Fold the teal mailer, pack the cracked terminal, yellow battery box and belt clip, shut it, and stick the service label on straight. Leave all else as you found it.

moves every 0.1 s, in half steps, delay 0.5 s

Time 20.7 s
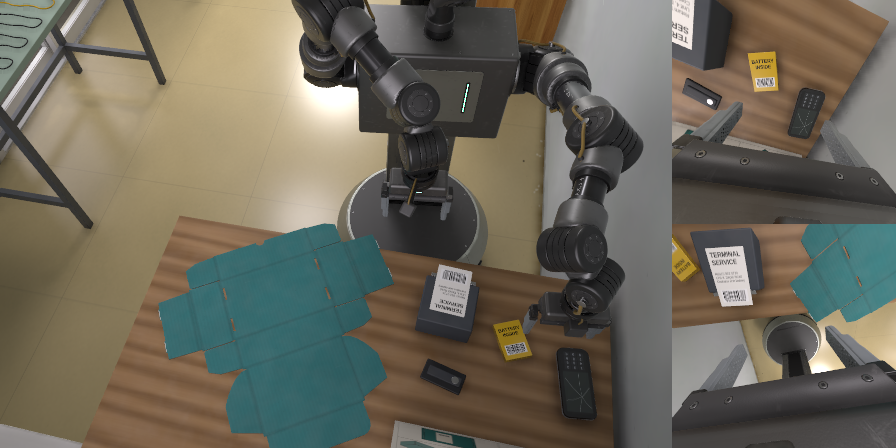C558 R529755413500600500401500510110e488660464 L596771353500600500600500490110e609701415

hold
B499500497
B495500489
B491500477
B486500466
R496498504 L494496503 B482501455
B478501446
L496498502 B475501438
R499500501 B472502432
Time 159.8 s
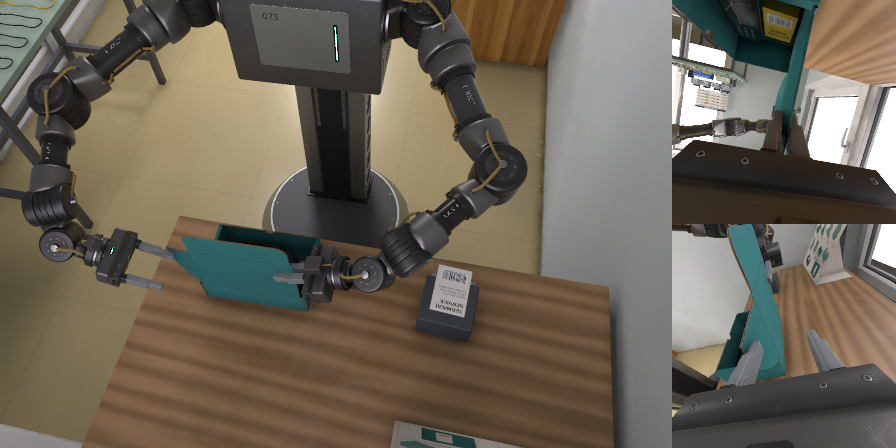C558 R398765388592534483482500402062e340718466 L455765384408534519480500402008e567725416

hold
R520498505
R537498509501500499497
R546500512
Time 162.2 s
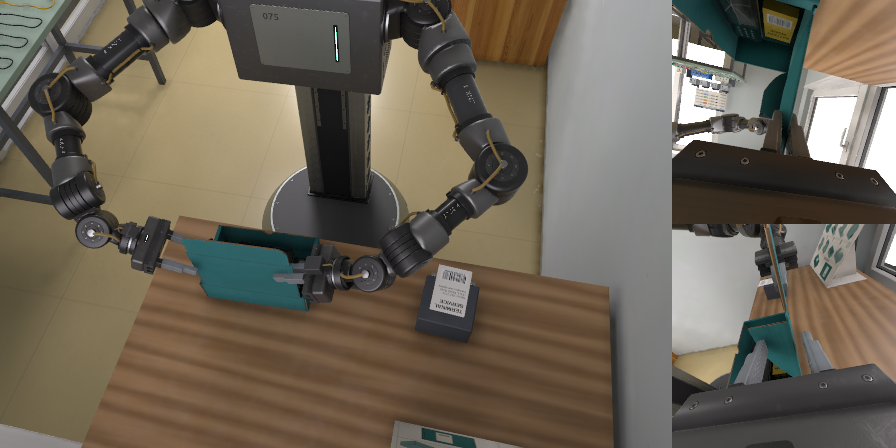C558 R413765394592534483482500402054e337722470 L455765384408534518481500402008e567725416

R512484538506512532460 L506504532465498506500e539504516
R526484543506514538468 L509506538459498506500
R525482541506514538500 L509510538459500506500
R522486541508512536500 L509512535461500508500
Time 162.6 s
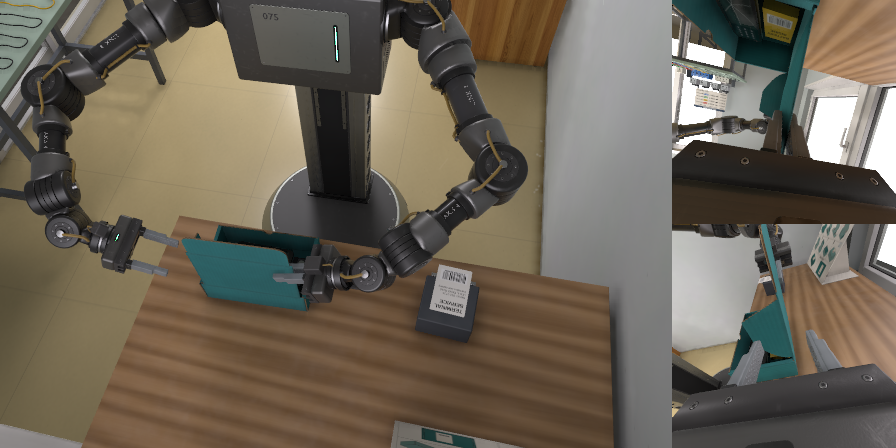C558 R395763395592535483482500402053e333716474 L455765384408534518481500402008e567725416

R522486541508512536500e491450510 L506516535461502508500
R522484541508512536500e497450503 L506518535461500508500e528518520
R522484544508514536500 L506522532458500508500e522522520
R522482541508514536500 L507524531459500506500
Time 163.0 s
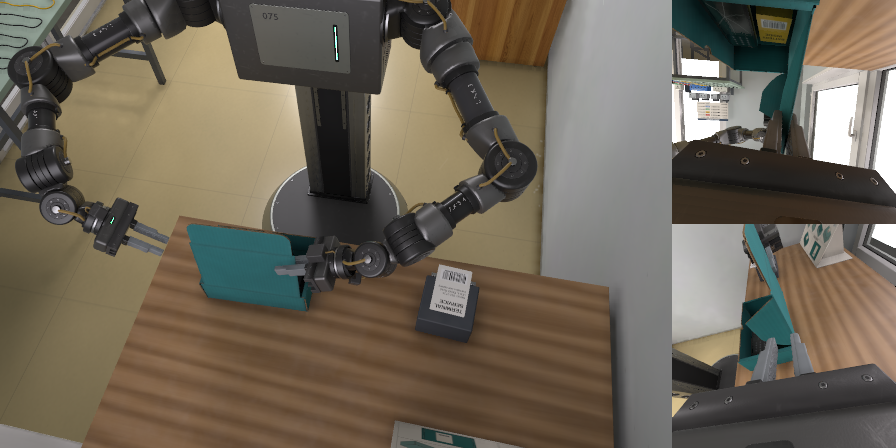C558 R396760401583551479475499403016e328711480 L456765389407534511482480404008e573726419

R526486543506514538500 L506526529461500508500
R530484541506512538500 L506528527461500508500
R546486539508512536500 L507530525461500508500
R567490533507512534500 L505532524459502506500
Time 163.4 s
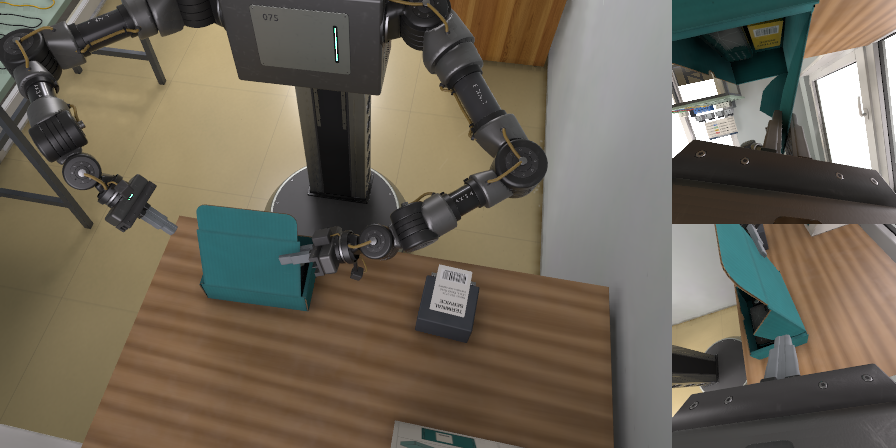C558 R400758409566570475467497406000e326702483 L458768396405531502483454413008e579730422

R590498522505508524500 L505526518469500504500
R605504509504504514500e597464407 L503516508483500504500
R612510499e598478416
R614512496e602488423
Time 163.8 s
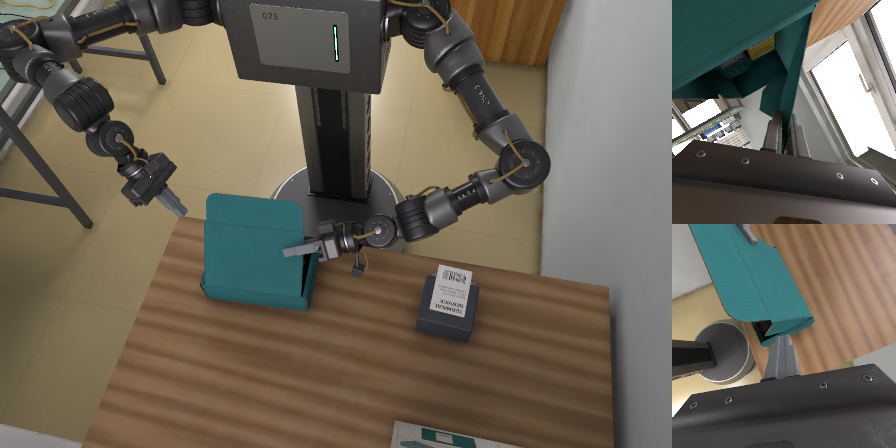C558 R405754417544585472460491409000e330693478 L458772402403525494487431429008e583735427

R616514494e604496430
R614514493
R590512495
R548506498
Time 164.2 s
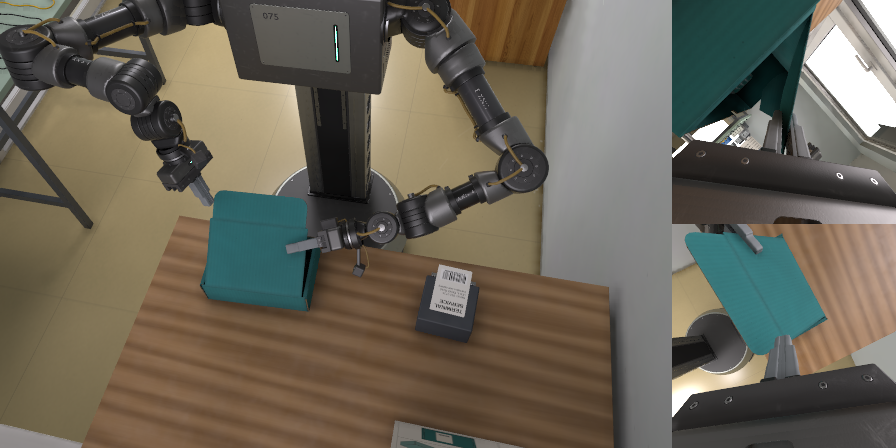C558 R421753422527592473456487411000e345684461 L459776405403520489489417445008e584741430

R514500499
hold
hold
R499520510500498500500 L500502500500500500500
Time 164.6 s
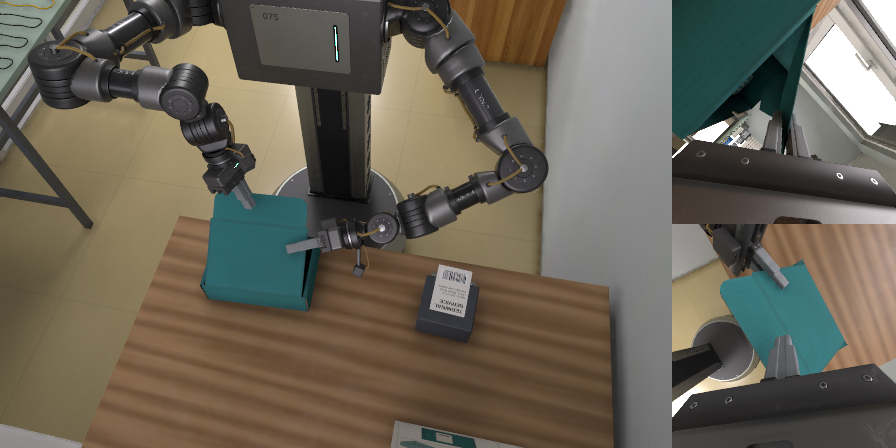C558 R443756421526593474456487411000e366682447 L459776406403520489489417445008e584741430

R500540521500496500500 L500504500
R499552528500496500500 L500504500497500500500
R501550528
R501552520 L500502500500500500500
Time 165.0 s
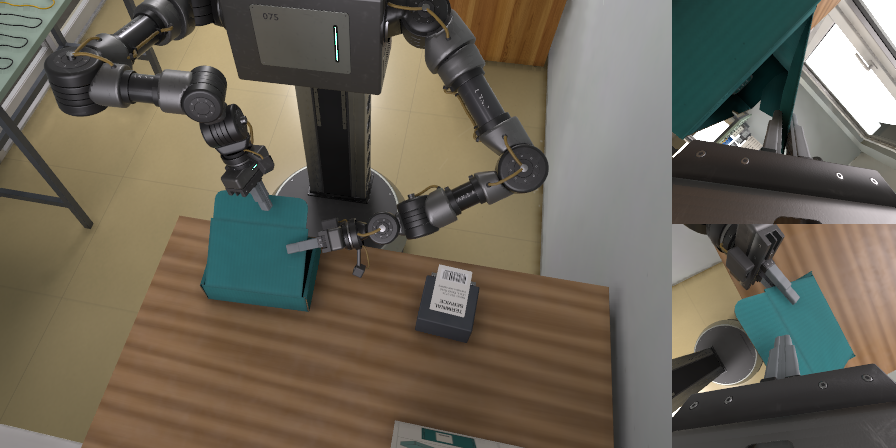C558 R450757421527593474456487411000e372682444 L459776405403520489489417445008e584741430

R499552510
R497552500
R497550492 L499494499499500504500
R495546485 L500496500
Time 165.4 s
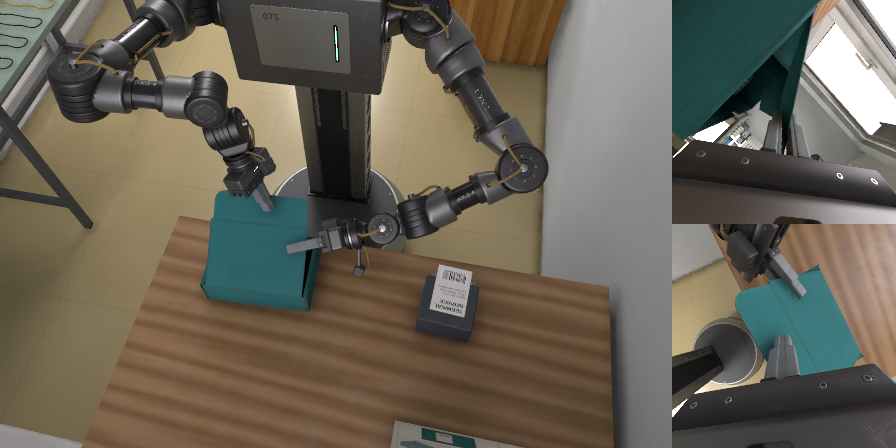C558 R450764424527593474458487410000e372689443 L459777406403520489489416447008e584741430

R493542481e499530499 L499496501497500506500
R493540478e499524499 L500498503496500504500
R493538478 L500498506493500505500
R495536488 L500502508490500505500
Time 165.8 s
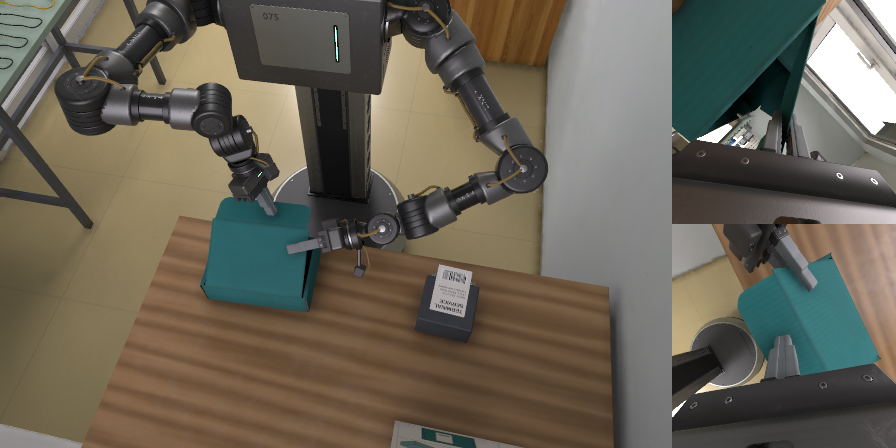C558 R450771426528592474458487410000e372694442 L460778406403521489488416447008e584741430

R497532494 L499508513486502506500
R500526506 L501514514481504507500
R501522511 L499518516478504507500
R501516514 L501520514478502504500
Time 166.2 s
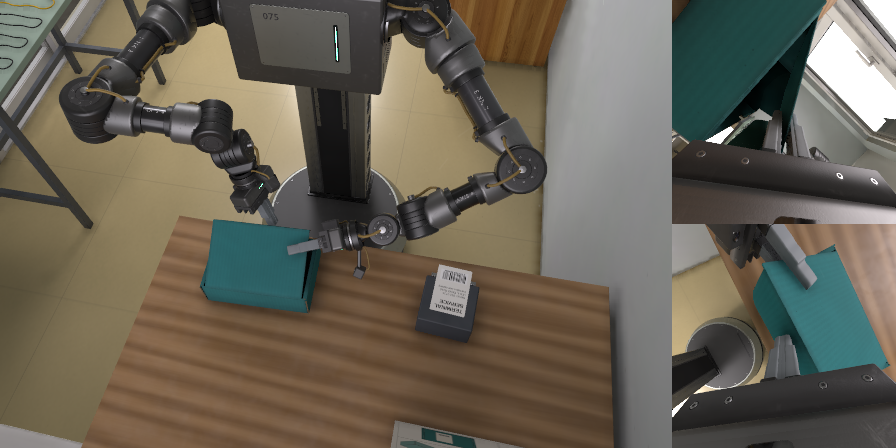C558 R450778423528592474458487410000e371700442 L460779406403520488488414451008e584742431

R502506513 L501520514480502504500
R502476510 L501518511487502502500
R500450508 Le496502499
R498444493
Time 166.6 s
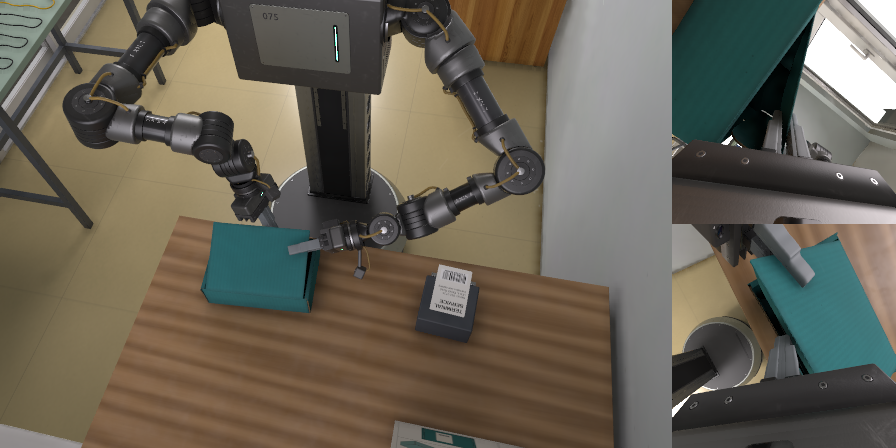C558 R449783422528593475458488410000e371704442 L460781407402516485491409460008e584745433

R497456473
R492474452
R491490444 L500504503500502500514
R494510462
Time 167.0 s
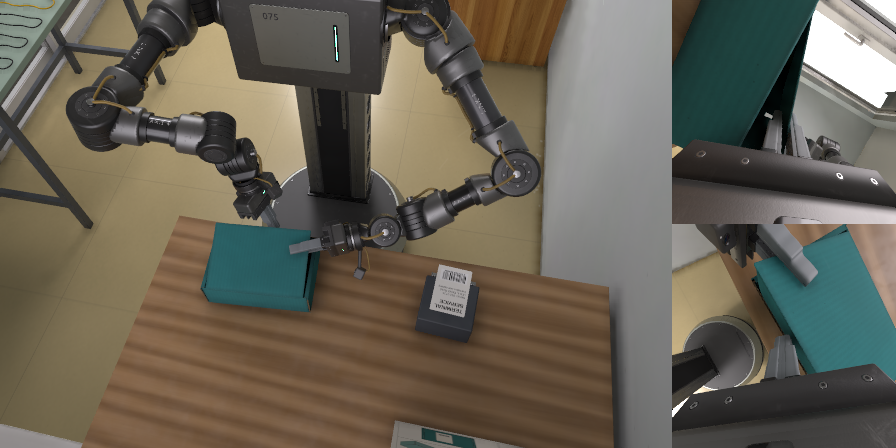C558 R450784425527593474458488410000e372704441 L460783408402511484494404472008e584749435

R498524487
R500520503
L500500500
hold
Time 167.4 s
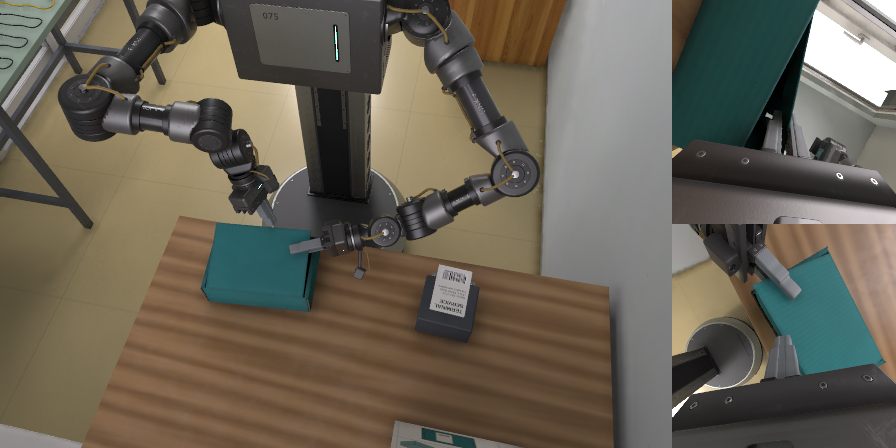C558 R449775421527593474458487410000e371698442 L460784408402511484494404473008e583748434

hold
hold
hold
hold
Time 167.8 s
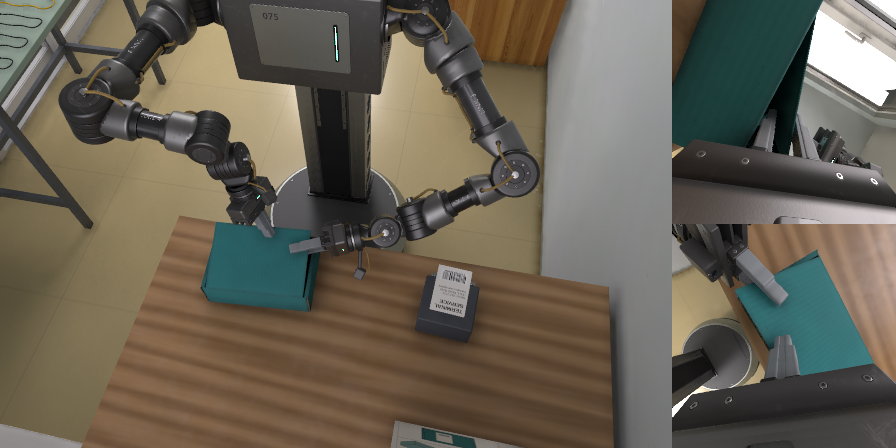C558 R448778416527593474458488410000e371700442 L460784409402511484494404473022e583748434

L503498500
L524498500
L548496503
L563494505
L566492508500500500500
L564494507
R501504501 L564490504500500500508
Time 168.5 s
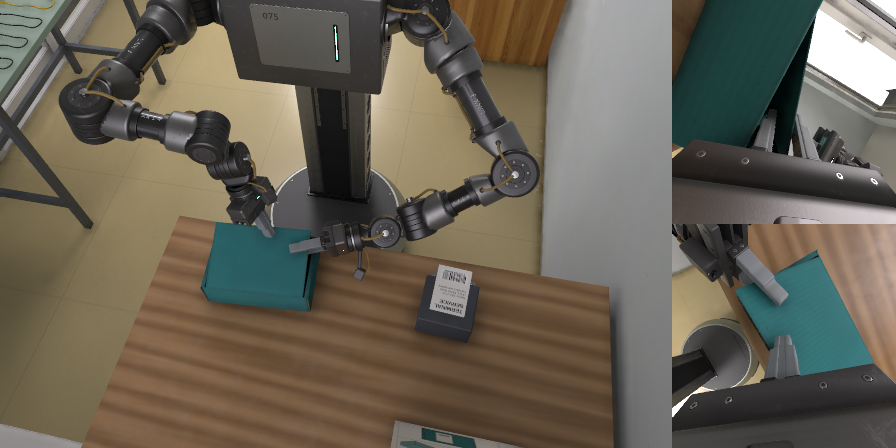C558 R448778416527593474458487410000e371700442 L460784409402511485494404473022e583748434

R502516504 L569466495501496499500
R500528508 L574440486503492494500
R502534510 L583430483504488493500
R502534510 L588438486504486493500
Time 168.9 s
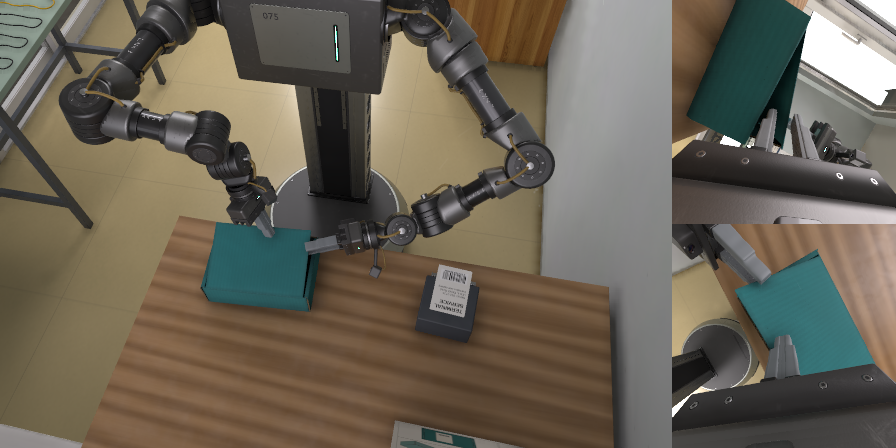C558 R448778416527593474458487410000e371700442 L470783409402511484494404473022e592745438

R500534508e503520500 L599456489503486494500e566430555
R500534506 L609472493503488494500e561438563
R500530503 L613488497503488494500e556444569
R500524503 L615496498503488494500
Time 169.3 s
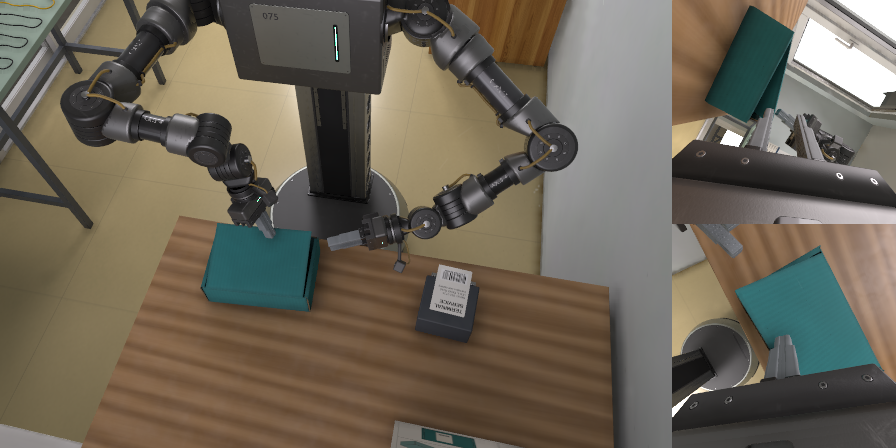C558 R449781417527593474458487410000e371702442 L484777409403513482493404472030e603737444

R500524503 L615500498503488494500
R500520503 L614502496504488493500
R500506503 L614502496504486493500
R500490503 L613502497503486494500
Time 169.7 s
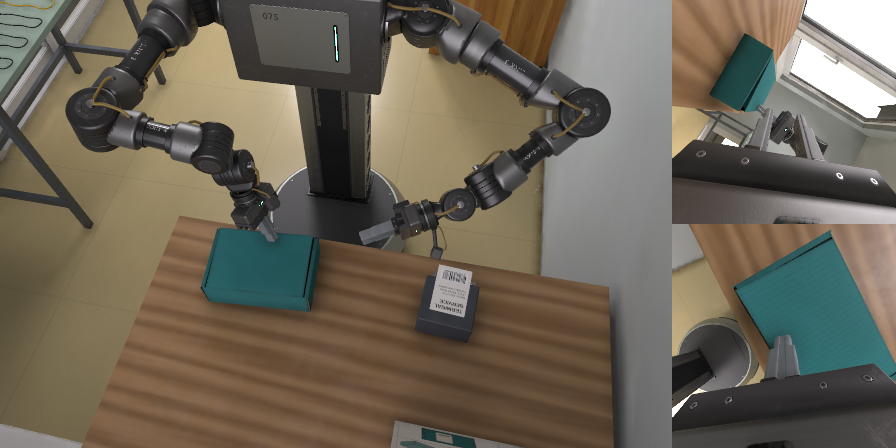C558 R449787418527593474458487410000e371707442 L503768406405518473491405469030e616723455

R500474503 L612510499503486494500
R499462501500498500524 L608522500504486493500
R482468500497486506500 L588552501504484493500
R467482497498472511500 L561580498504484493500
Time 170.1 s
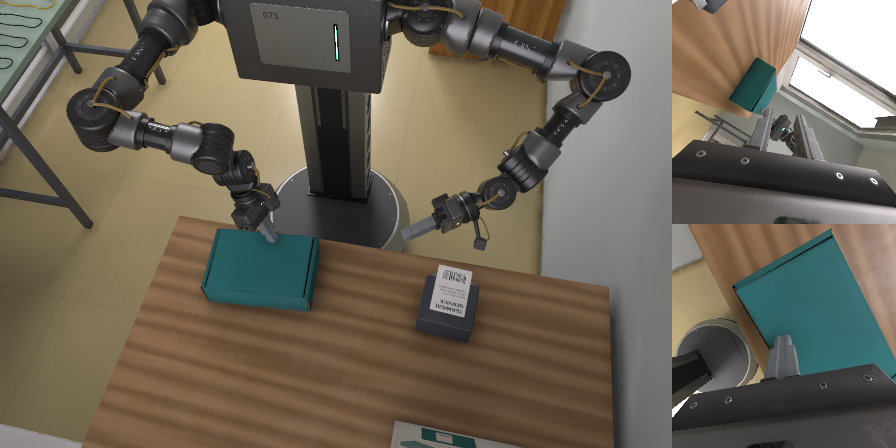C558 R449788418527592473458486410000e371708442 L526767406409523466489406466030e625714469

R457492494498462514500 L528604499504484493500
R456494492497460516500 L510606498503486494500
R454494494497460516500 L500574503501492496500
R456494498497460516500
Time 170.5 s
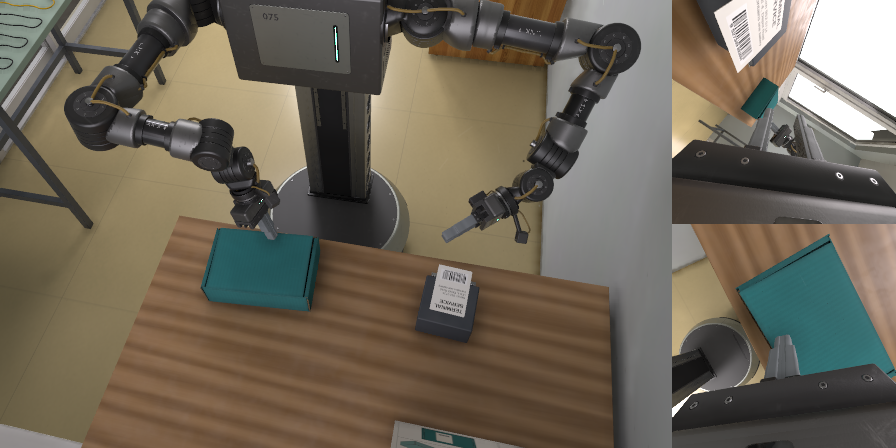C558 R448783419527593474459487410010e370703442 L550770406415529456488408463030e629706481

R455494497498462514500e478476512 L500504500
R455494497498462514500e482476511
R456494495498460514500e482480511
R456494495498460514500e485478511
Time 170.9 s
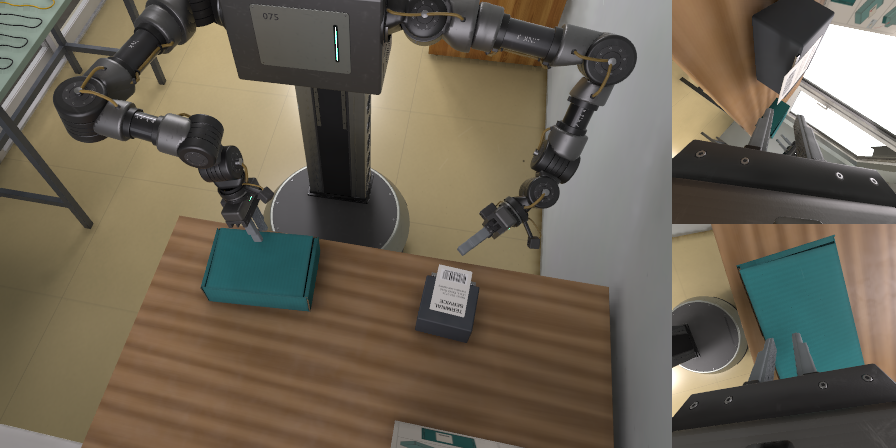C558 R441781418524594478480483404024e367700444 L556787406420532450488409460030e628712477

R457496496499460513500
R456494495499460513500
R455494497499460513500
R455494497501460511500
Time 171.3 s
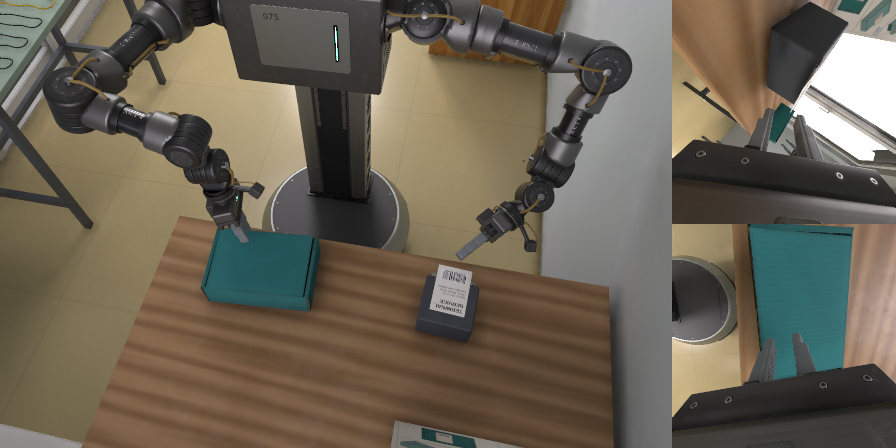C558 R433780417520596482508480402024e363696446 L556791406421533449488409460030e627714475

R455494497501460511500
R453494495501460511500
R457494496501460511500
R456494495502460510500
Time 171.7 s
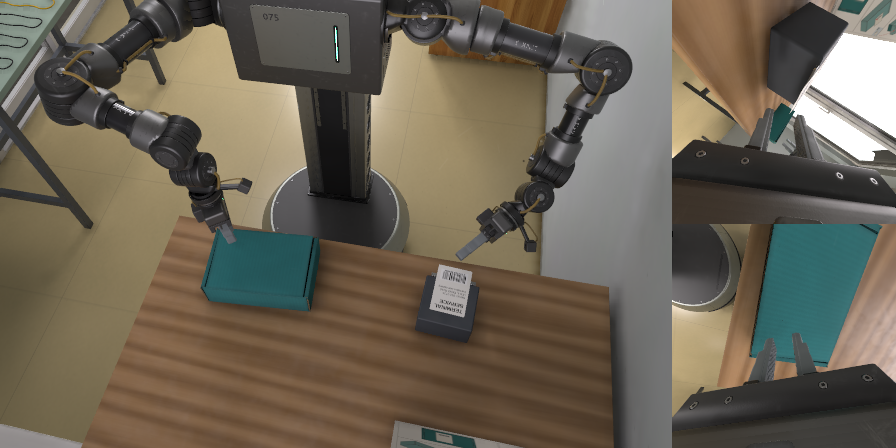C558 R424779416516598486536481409024e360692448 L556791406421533449488409459030e627714475

R456494495502458510500
R455494497502458510500
R456494495503460508500
R456494495503460508500e496478507
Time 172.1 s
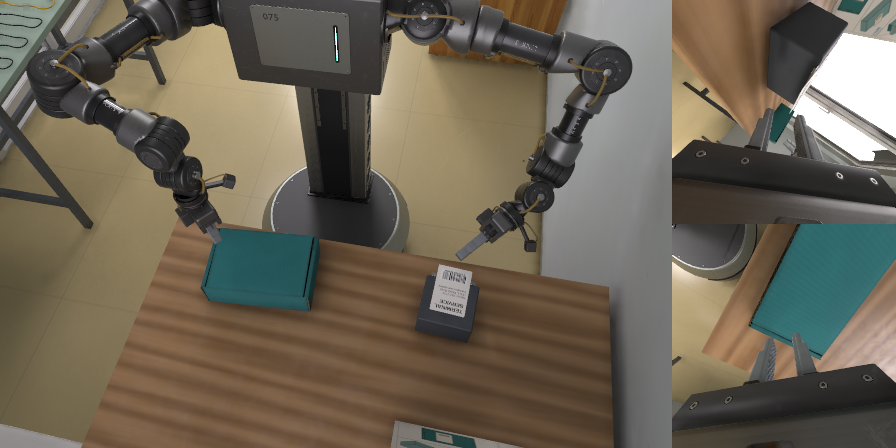C558 R415778416511599490561485422024e357689451 L556791406421533449488409459030e627714475

R456494495503460508500
R457494496503460508500
R456494495505460507500
R457494496505462507500
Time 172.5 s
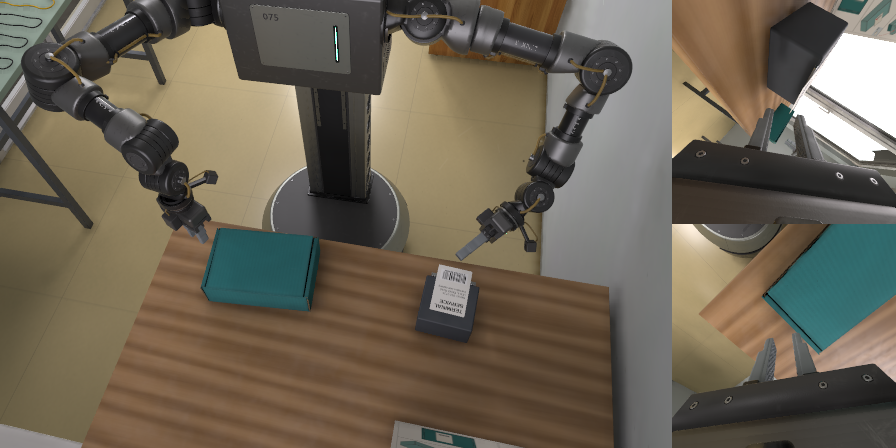C558 R407776415507600494581491443024e355687452 L556791406421533449488409459030e627714475

R470496497503474506500
hold
hold
hold
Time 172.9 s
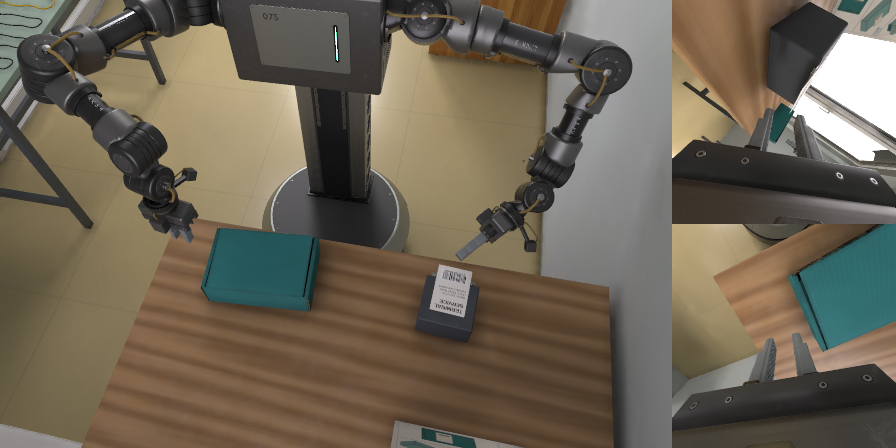C558 R398775414503600498594497467024e354683454 L556791406421533449488409459030e627714475

hold
R541506508 L495500482
R586512515500498500500 L488500465500498500500
R613516518 L488500457
